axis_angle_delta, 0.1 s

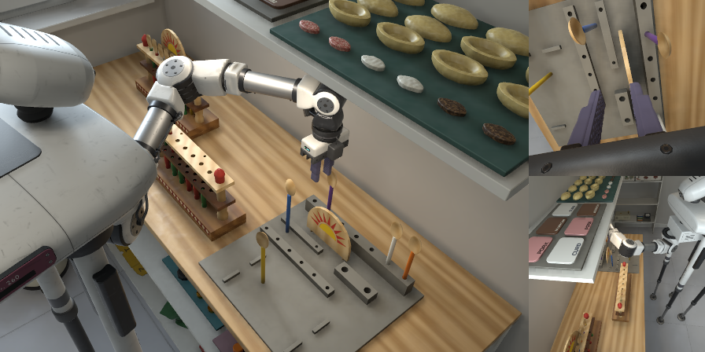R 689 -209 268, -1 0 -100, 98 -20 -1, 29. Base. Camera -81 -675 1101, 55 47 -69, 65 -76 0

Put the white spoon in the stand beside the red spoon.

position: 0.9 -6.3 -0.4; rotation: -0.58 -0.80 -0.16 0.4
base: 0.0 0.0 0.0
